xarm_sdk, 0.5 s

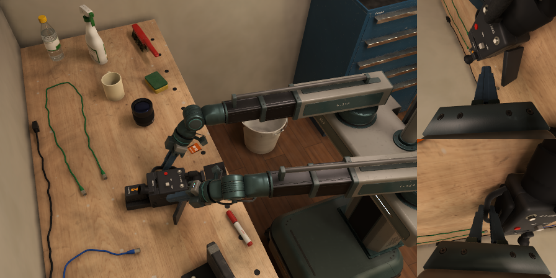R 749 -246 42, 51 6 -86, 16 97 16, 13. L 768 -86 106, 67 -45 -59, -49 33 -81, 0. Camera 863 528 1184, -21 -58 -79, -94 35 -1
right.set_servo_cartesian([749.0, -245.7, 42.2, 169.6, 29.0, 165.7])
right.set_gripper_position(133)
left.set_servo_cartesian([768.0, -85.8, 106.2, -126.2, 0.0, -124.3])
left.set_gripper_position(0)

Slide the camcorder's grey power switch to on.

right.set_servo_cartesian([748.5, -244.4, 42.5, 169.9, 29.0, 165.9])
right.set_gripper_position(4)
left.set_servo_cartesian([764.7, -138.1, 104.9, -126.4, 0.0, -124.3])
